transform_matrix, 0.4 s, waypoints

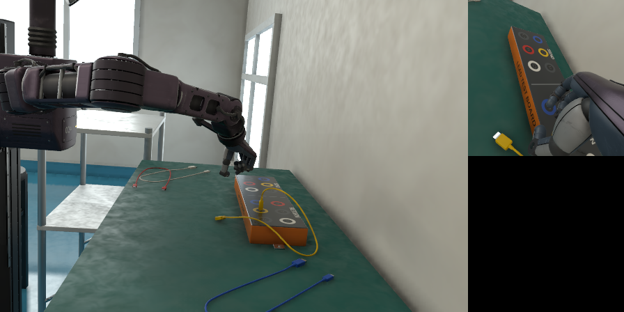R 539 -89 120, -11 10 -99, 68 73 0, 16, tips 14 19 91, 14 60 92, 6 36 62, -8 34 55, -17 33 50. Base. Camera 451 -1101 376, 8 98 -20, 99 -7 9
matrix: -0.722 0.684 -0.106 0.539 0.676 0.730 0.100 -0.089 0.146 0.001 -0.989 0.120; gripper: 0.016; thumb: 0.014 0.019 0.091; index: 0.014 0.060 0.092; middle: 0.006 0.036 0.062; ring: -0.008 0.034 0.055; little: -0.017 0.033 0.050
base: 0.000 0.000 0.000

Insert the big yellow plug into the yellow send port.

matrix: -0.470 0.848 -0.246 0.527 0.748 0.530 0.398 -0.114 0.468 0.003 -0.884 0.062; middle: 0.005 0.036 0.061; little: -0.018 0.032 0.050
